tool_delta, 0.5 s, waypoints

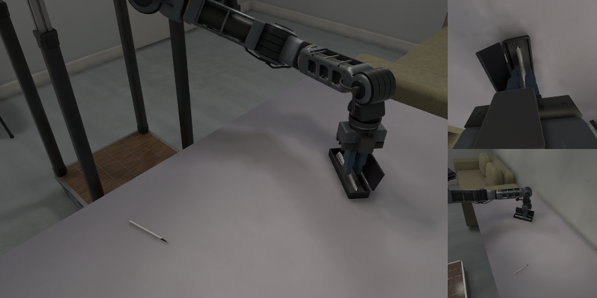R 307 607 693, 0 100 -1, -100 0 -6, 15. Camera 648, -1 62 79, 100 2 0

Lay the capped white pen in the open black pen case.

R497503430519519500543
